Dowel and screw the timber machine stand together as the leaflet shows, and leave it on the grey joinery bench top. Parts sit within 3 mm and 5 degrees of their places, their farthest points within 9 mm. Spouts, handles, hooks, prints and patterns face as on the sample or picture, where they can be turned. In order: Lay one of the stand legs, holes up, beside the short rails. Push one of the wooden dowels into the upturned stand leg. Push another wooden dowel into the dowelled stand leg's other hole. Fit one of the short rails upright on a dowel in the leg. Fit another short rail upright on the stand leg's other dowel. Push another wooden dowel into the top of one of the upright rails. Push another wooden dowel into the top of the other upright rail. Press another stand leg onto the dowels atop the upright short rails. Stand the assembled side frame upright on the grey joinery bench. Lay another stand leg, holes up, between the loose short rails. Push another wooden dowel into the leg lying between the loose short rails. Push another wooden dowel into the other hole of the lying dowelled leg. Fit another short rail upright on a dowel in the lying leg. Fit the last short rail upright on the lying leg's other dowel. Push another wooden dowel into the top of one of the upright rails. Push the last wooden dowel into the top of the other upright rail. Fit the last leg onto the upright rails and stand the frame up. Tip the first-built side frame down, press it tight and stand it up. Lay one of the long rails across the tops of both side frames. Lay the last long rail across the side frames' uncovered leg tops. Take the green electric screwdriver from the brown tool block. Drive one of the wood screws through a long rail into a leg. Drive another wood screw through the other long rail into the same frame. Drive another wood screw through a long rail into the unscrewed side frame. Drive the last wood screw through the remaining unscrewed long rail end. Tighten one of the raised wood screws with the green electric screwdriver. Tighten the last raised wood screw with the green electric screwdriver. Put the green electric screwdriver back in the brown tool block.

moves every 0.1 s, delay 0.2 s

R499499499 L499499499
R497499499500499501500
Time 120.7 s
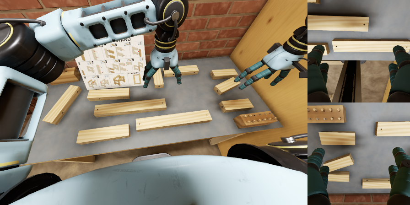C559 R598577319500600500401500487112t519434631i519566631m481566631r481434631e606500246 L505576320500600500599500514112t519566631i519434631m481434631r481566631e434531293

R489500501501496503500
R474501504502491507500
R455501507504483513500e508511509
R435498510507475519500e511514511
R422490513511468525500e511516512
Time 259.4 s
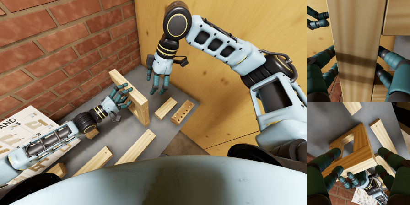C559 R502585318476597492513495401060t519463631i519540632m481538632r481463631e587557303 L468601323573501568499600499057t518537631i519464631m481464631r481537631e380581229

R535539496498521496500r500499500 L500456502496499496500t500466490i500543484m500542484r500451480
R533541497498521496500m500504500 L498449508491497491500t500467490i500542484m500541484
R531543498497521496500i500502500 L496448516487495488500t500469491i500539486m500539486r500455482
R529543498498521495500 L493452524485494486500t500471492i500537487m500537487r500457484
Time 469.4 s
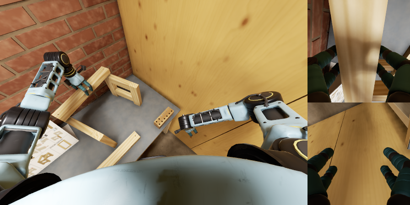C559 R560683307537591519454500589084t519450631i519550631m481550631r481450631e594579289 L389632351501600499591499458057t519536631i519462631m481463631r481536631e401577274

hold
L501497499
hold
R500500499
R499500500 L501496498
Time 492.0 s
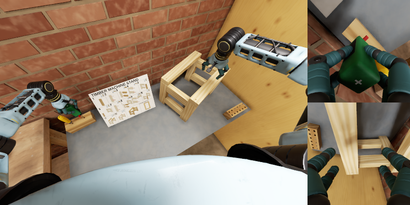C559 R578604365517595526430493571078t519453631i519547631m481547631r481453631e609544285 L364649327499600501478501402016t520516628i519483629m481483629r481517629e381572253

R443467482494499515500 L527462491
R442468480495499512500 L539461488
R442469478496499509500 L547460485
R442469477498499504500 L552460484
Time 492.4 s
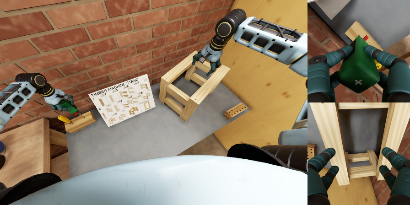C559 R558592360499598520431485571078t519453631i519547631m481547631r481453631e606540288 L370636325499600501478501402016t520516628i519483629m481483629r481517629e377567248

R441471477499499498500 L553461483
R441472476501499493500e464479525 L554462483499503501500
R440473475503500490500e457476526 L554463483498506502500
R440475473505500487500e450472524 L554463483497509505500
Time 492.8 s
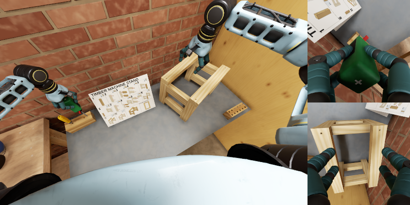C559 R537582352496598517431485570078t519453631i519547631m481547631r481453631e597535296 L387622320499600501478501402016t520516628i519483629m481483629r481517629e374563244

R440477471507501485500 L555463483496511506500
R441479470507501483500 L556463482495513507500
R443482470508502483500 L556463481495514506500e511497531
R452486473507502485500e435476505 L556464481495514505500e512488534
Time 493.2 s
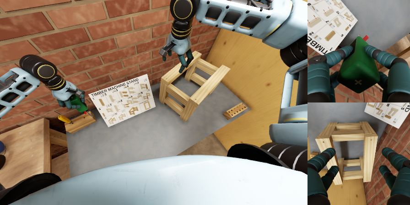C559 R516573343512596523429492570078t519453631i519547631m481547631r481453631e578526304 L406610315492600499468496405016t520516628i519483629m481483629r481517629e376563248

R463491478505501489500e447477498 L557465480496514504500e512480535
R479495486503500494500e468484496 L558467479496514502500e514475536
L559468478496515501500e517472536
R501499497 L560471477497515499500e519468534
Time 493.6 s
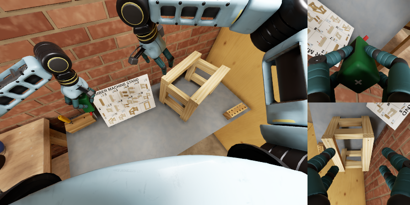C559 R501569336528591530430499571078t519453631i519547631m481547631r481453631e562519305 L423600309486599496454490412016t520516628i519483629m481483629r481517629e379560257

L561476476497515498500e520465532
Re499499500 L560484474498515496500e522464528
L559493472499515495500e525470527
L559505472500515493500t498466477r501450452e528485527
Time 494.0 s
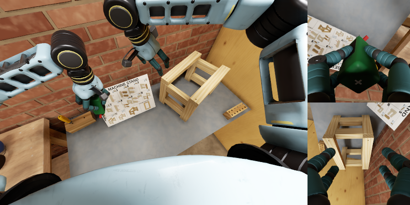C559 R499568334530590530430500571078t519453631i519547631m481547631r481453631e557517304 L445589300485599495438487423016t520516628i519483629m481483629r481517629e387546271

L559514473500515492500
L559519476501515491500
L557521479501515491500
L549517483501513492500
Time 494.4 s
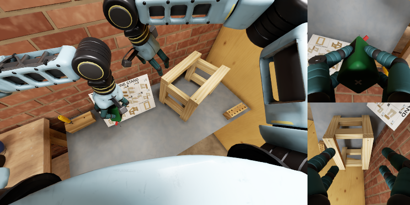C559 R499568334530590531429499571078t519453631i519547631m481547631r481453631e558517304 L465592291491600497424491435016t519516628i519483629m481483629r481517629e397544281

L539513486501509494500
L524506491501505496500
L512502495
L504500498500501498500
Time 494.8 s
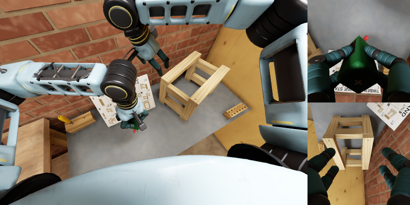C559 R498569334530590530429499571078t519453631i519547631m481547631r481453631e557517304 L480598286498600500416498447016t519516628i519483629m481483629r481517629e406547287

hold
L500499499
hold
hold
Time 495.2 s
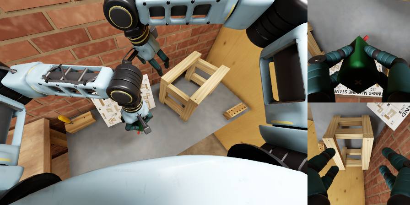C559 R499568334530590531429499571078t519453631i519547631m481547631r481453631e558517304 L482598286500600500415500448016t519516628i519483629m481483629r481517629e407547287

hold
R502499499 Li501549452m501549452r501450451
hold
hold
hold
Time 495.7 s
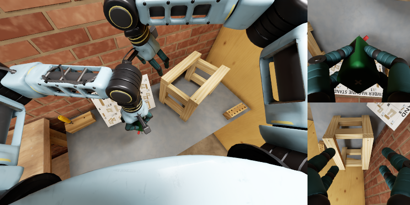C559 R499568334530590531429499571078t519453631i519547631m481547631r481453631e558517304 L482598285500600500415500448016t519516628i519483629m481483629r481517629e406547287

hold
B500497500
B500491500
R502500498 B501483500
B501476500
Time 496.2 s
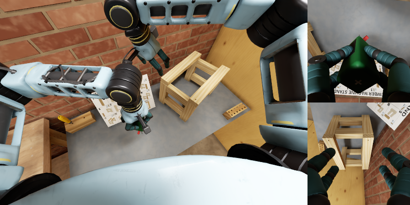C559 R499568334530590531429500571078t519453631i519547631m481547631r481453631e558517304 L483598286501600500415500448016t519516628i519483629m481483629r481517629e407547287

B502470500
B502464500
B502458501
B502453501
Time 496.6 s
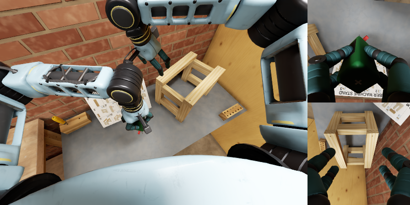C559 R499568334530590531429499571078t519453631i519547631m481547631r481453631e557517304 L483598286500600500415500448016t519516628i519483629m481483629r481517629e406547287

B502449500
B502444500
B503440500
B503437501
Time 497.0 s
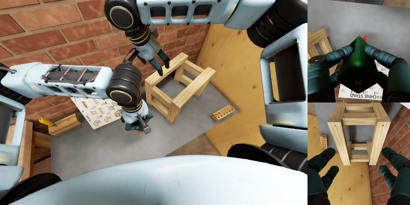C559 R499568334530590531429500571078t519453631i519547631m481547631r481453631e559517304 L483598286501600500415500448016t519516628i519483629m481483629r481517629e407547287

B503435500
B503433500
B503432500
Lt498466478i501549452m501549452r501450451 B503431501
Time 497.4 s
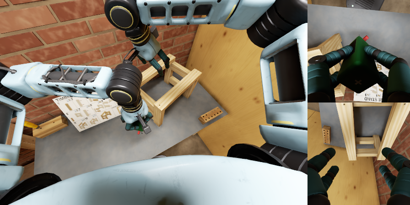C559 R499569334530590530429499571078t519453631i519547631m481547631r481453631e558517304 L482598286500600500415500448016t519516628i519483629m481483629r481517629e406547287

Li501549452m501549452r501450451 B503431501
Li501549452m501549452r501450451 B503433501
Li501549452m501549452r501450451 B503435500
Li501549452m501549452r501450451 B503437500
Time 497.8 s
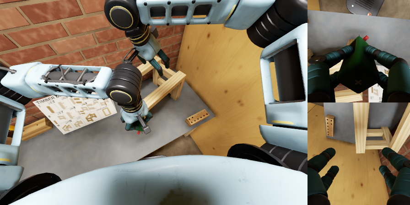C559 R499569334530590531429499571078t519453631i519547631m481547631r481453631e558517304 L482598285500600500415500448017t519516629i519483629m481483629r481517629e406547287

Li501549452m501549451r501450451 B503440500
Li501549452m501549451r501450451 B503444501
Li501549452m501549451r501450451 B502448500
R498499498 Li501549452m501549451r501450451 B502452500
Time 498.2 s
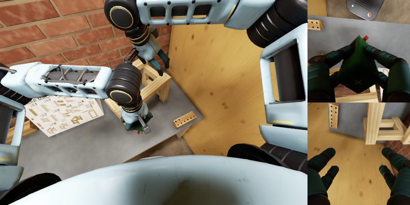C559 R499569334530591530429499571078t519453631i519547631m481547631r481453631e557517304 L482598285500600500415500448017t519516629i519483629m481483629r481517629e406547287

Li501549452m501549451r501450451 B502458500
Li501549452m501549451r501450451 B502464501
Li501549452m501549451r501450451 B501470500
Li501549452m501549451r501450451 B501476500
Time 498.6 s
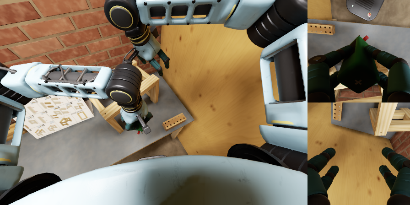C559 R499568334530591531429499571078t519453631i519547631m481547631r481453631e557517304 L482598285500600500415500448017t519516629i519483629m481483629r481517629e405547287

Li501549452m501549451r501450451 B501483500
Li501549452m501549451r501450451 B501490500
Li501549452m501549451r501450451
Li501549452m501549452r501450451
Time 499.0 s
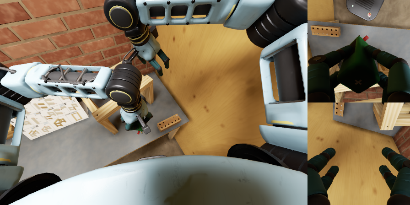C559 R499568334530591530429499571078t519453631i519547631m481547631r481453631e557517304 L482598285500600500415500448017t519516629i519483629m481483629r481517629e405547287

Li501549452m501549452r501450451
Lt498466479i501549452m501549452r501451451
Li501549452m501549451r501451451
Li501549452m501549451r501450450
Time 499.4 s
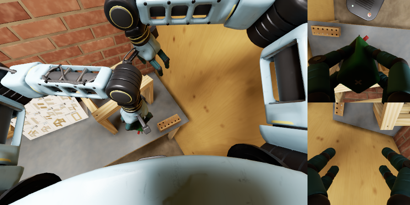C559 R499568334530590531429499571078t519453631i519547631m481547631r481453631e558517304 L482598285500600500415500448017t519516629i519483629m481483629r481517629e407547287

Lt498466478i501549452m501549451r501450450
Li501549452m501549451r501450450
Li501549452m501549451r501450450
Li501549452m501549451r501451450
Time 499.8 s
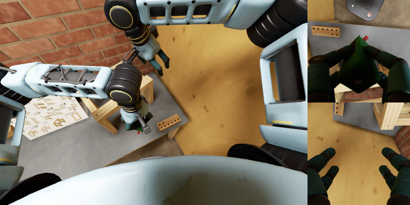C559 R499568334530590531429499571078t519453631i519547631m481547631r481453631e558517304 L482598285500600500415500448017t519516629i519483629m481483629r481517629e406547287

Li501549452m501549451r501451450
Li501549452m501549451r501451450
L501499499i502549452m501549451r501451451
R504492502500499500500e501492496 L503507503501501500500i502549452m501549451r501451451
R508482507500497499500e504485492 L507519509501502499500i502549452m501549451r501451451
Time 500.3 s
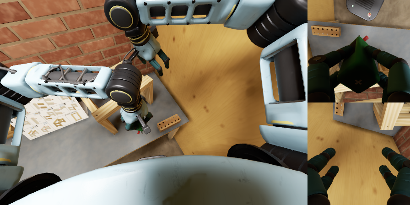C559 R499568334530590531429499571078t519453631i519547631m481547631r481453631e558517304 L482598286500600500415500448017t519516629i519483629m481483629r481517629e406547287

R512467513501495499500e507482490 L514533517502504499500i502549452m501549451r501451451
R514455518501493499500e508483490 L522543523503505498500i502549452m501549451r501451451
R515447521501491499500e507479486 L529548528503505499500i502549452m501549451r501451451
R515443521501491499500e504477484 L535548531502505501500i502549452m501549451r501451451
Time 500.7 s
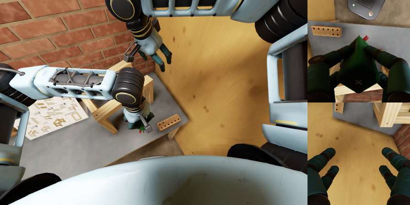C559 R501561338529590532427500568078t519453631i519547631m481547631r481453631e560512301 L485606290501600501413501450017t519516629i519483629m481483629r481517629e410552288

R514441519501491500500e502479485 L539544533501503502500i502549452m501549451r501451451
R513441516501491500500e501484488 L543540534499502502500i502549452m502549451r501451451
R512449511501492500500e500488491 L546535534i502549452m502549451r501451451
R510459507501494500500e499489491 L548532535t498466479i502549452m502549451r501451451
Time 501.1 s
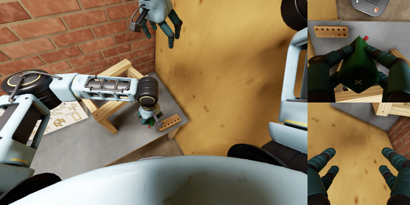C559 R506542345526590535420500560078t519453631i519547631m481547631r481453631e561504296 L497623301500600502411500454017t519516629i519483629m481483629r481517629e424559292

R507473503501496500500e499491492 L550528536501500499500i502549452m502549451r501451451
L549527535i502549452m502549451r501451451
L541525530i502549452m502549451r502451451
L530523523i502549452m502549451r502451451
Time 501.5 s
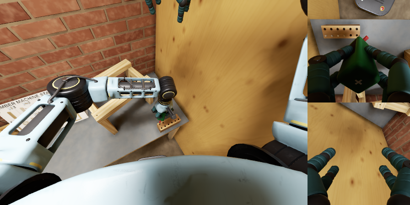C559 R509528348523590537416499553078t519453631i519547631m481547631r481453631e561501293 L514635314499600500411499455017t519516629i519483629m481483629r481517629e445565292

L517517514i502549452m502549451r502451451
L507508506i502549452m502549451r502451451
Li502549452m502549451r502451451
Li502549452m502549451r502451451
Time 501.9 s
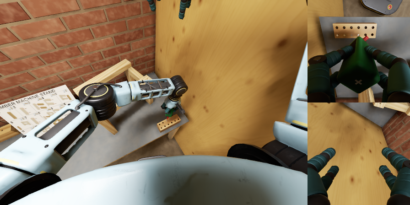C559 R509528348523590538415499553078t519453631i519547631m481547631r481453631e561501293 L523643322499600500411499455017t519516629i519483629m481483629r481517629e457569288

Li502549452m502549451r502451451
Li502549452m502549451r502451451
Li502549452m502549451r502451451
R499499498 Li502549452m502549451r502451450
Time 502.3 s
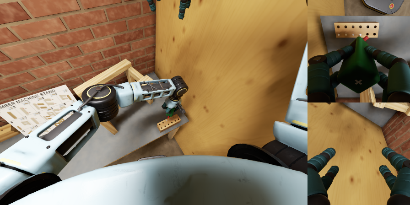C559 R509528348523590538415499553078t519453631i519547631m481547631r481453631e561501293 L524643322499600501411500455017t519516629i519483629m481483629r481517629e458569288

R498499498 Li502549452m502549451r502451450
Li502549452m502549451r502451450
Li502549452m502549451r502451450
Li502549452m502549451r502451450
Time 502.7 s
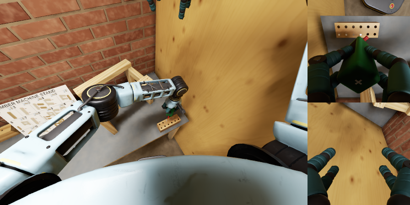C559 R509528348523590538415499553078t519453631i519547631m481547631r481453631e561501293 L524643322499600501411500455017t519516629i519483629m481483629r481517629e457569288

Li502549452m502549451r502451450
Li502549452m502549451r502451450
L499499498i502549452m502549451r502451450
L495499497i502549452m502549451r502451450
L493500496501500499500i502549452m502549451r502451450
Li502549452m502549451r502451450
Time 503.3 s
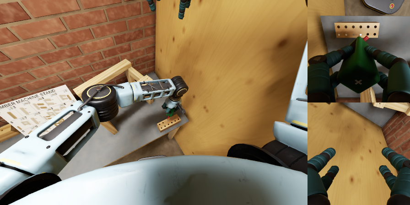C559 R509528348523590538415499553078t519453631i519547631m481547631r481453631e561501293 L524643322500600501411500455017t519516629i519483629m481483629r481517629e457569288

L496499497i502549452m502549451r502451450
Li502549452m502549451r502451450
Li502549452m502549451r502451450
Li502549452m502549451r502451450
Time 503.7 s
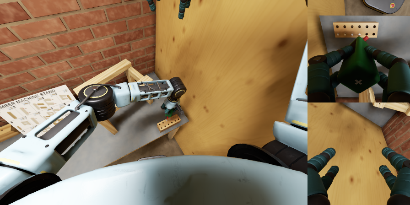C559 R509528348523590538415499553078t519453631i519547631m481547631r481453631e561501293 L522644321500600502411501455017t519516629i519483629m481483629r481517629e455569289

Li502549452m502549451r502451450
Li502549452m502549451r502451450
L498498499i502549452m502549451r502451450
Li502549452m502549451r502451450
Li502549452m502549451r502451450
Li502549452m502549451r502451450
Li502549452m502549451r502451450
Li502549452m502549451r502451450
Li502549452m502549450r502451450
L499501498i502549452m502549450r502451450
L499503498i502549452m502549450r502451450
L499505498i502549452m502549450r502451450
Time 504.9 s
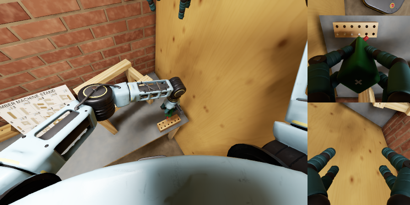C559 R509528348523590538415499553078t519453631i519547631m481547631r481453631e561501293 L522644321500600502411501455017t519516629i519483629m481483629r481517629e454569289

L499505498i502549452m502549450r502451450
L499504498i502549452m502549450r502451450
L499504499i502549452m502549450r502451450
Li502549452m502549450r502451450
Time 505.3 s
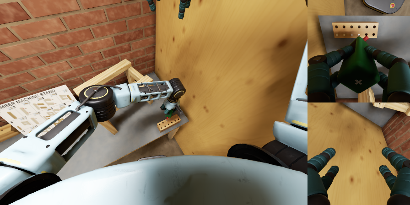C559 R509528348523590538415499553078t519453631i519547631m481547631r481453631e561501293 L522646321500600502411501455017t519516629i519483629m481483629r481517629e455570289

Li502549452m502549450r502451450
R499500499 Li502549452m502549450r502451450
L499502499i502549452m502549450r502451450
L499496498i502549452m502549450r502451450
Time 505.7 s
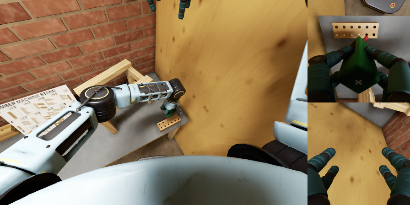C559 R509528349523590538415499553078t519453631i519547631m481547631r481453631e561501293 L522646322500600502411501455017t519516629i519483629m481483629r481517629e455570289

L499487498i502549452m502549450r502451450
R499499498 L499478499i502549452m502549450r502451450
L499473499i502549452m502549450r502451450
L499479498i502549452m502549450r502451450
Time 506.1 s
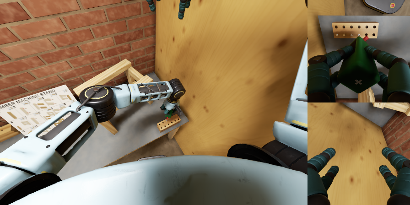C559 R509528348523590538415499553078t519453631i519547631m481547631r481453631e561501293 L522644321500600502411501455017t519516629i519483629m481483629r481517629e454569289

L499488498i502549452m502549450r502451450
Lt498466480i502549452m502549450r502451450
Li502549452m502549450r502451450
Li502549452m502549450r502451450
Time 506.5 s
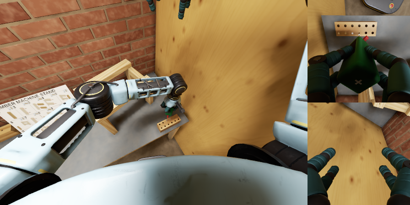C559 R509528348523590538415499553078t519453631i519547631m481547631r481453631e561501293 L522638321500600502411501455017t519516629i519483629m481483629r481517629e453567290

Li502549452m502549450r502451450
L499490498i502549452m502549450r502451450
L499478498i502549452m502549450r502451450e499488505
L498466498i502549452m502549450r502451450e493483506
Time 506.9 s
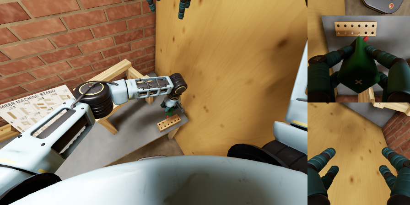C559 R509528348523590538415499553078t519453631i519547631m481547631r481453631e561501293 L522638321500600502411501455017t519517629i519483629m481483629r481517629e453567290

L495459498499500500500i502549452m502549450r502451450e492480507
L485453497i502549452m502549450r502451450e481479508
L473449495498500500500i502549452m502549450r502451450e471477509
L460448494498500500500i502549452m502549450r502451450e457478507
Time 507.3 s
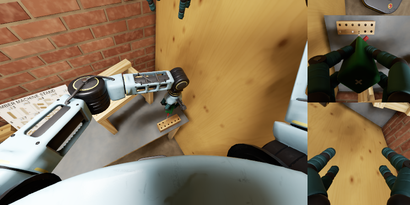C559 R509528348523590538415499553078t519453631i519547631m481547631r481453631e561501293 L521627321500600501411501455017t519517629i519483629m481483629r481517629e449560293

L452450493498499500500i502549452m502549450r502451450e452479504
L446454492497499501500i502549452m502549450r502451450e450482500
L444457491497499501500i502549452m502549450r502451450e449482496
L443459490497499501500i502549452m502549450r502451450
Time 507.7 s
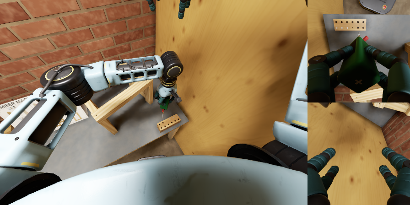C559 R509528348523590538415499553078t519453631i519547631m481547631r481453631e561501293 L508610319501600500411501455017t519517629i519483629m481483629r481517629e433553294

L443460490497499500500i502549452m502549450r502451450
L442461490i502549452m502549450r502451450
L440462491498499500500i502549452m502549450r502451450
L439463491499500500500i502549452m502549450r502451450
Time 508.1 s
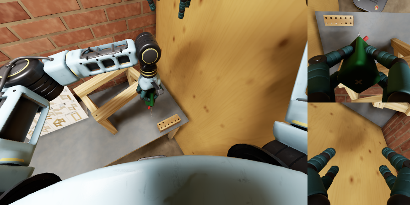C559 R509528348523590538415499553078t519453631i519547631m481547631r481453631e561501293 L489595316501600497411499454017t519517629i519483629m481483629r481517629e415547290

L439464490i502549452m502549450r502451450e452488472
L439465490501500500500i502549452m502549450r502451450e455487469
L440466490i502549452m502549450r502451450e456481464
L439467490502500501500i502549452m502549450r502451450e460480461
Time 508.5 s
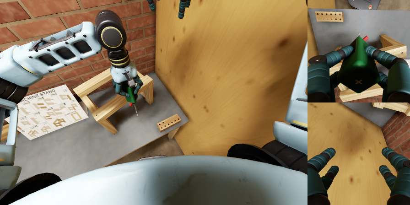C559 R509528348523590538415499553078t519453631i519547631m481547631r481453631e561500293 L468583314502600496411500453017t519517629i519483629m481483629r481517629e398543281

L439468489i502549452m502549450r502451450e464485460
L438470489502501501500i502549452m502549450r502451450e468491459
L437472490i502549452m502549450r502451450
L439479490501501502500i502549452m502549450r502451450
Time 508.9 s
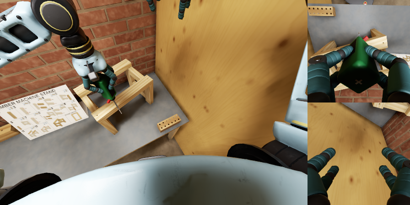C559 R509528348523590538415499553078t519453631i519547631m481547631r481453631e562501293 L447572311502600499411501453017t519517629i519483629m481483629r481517629e384538267

L444487491501501502500i502549452m502549450r502451450
L456499492i502549452m502549450r502451450
L471510494501500501500i502549452m502549450r502451450
L486512497i502549452m502549450r502451450
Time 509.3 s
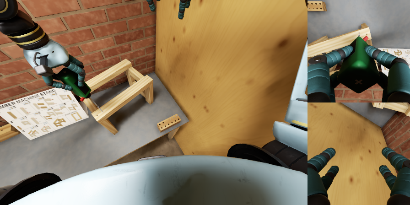C559 R509528348523590538415499553078t519453631i519547631m481547631r481453631e562501293 L426566308501600501411502455017t519517629i519483629m481483629r481517629e377539254

L495508498i502549452m502549450r502451450
Li502549452m502549450r502451450
Li502549452m502549450r502451450
Li502549452m502549450r502451450
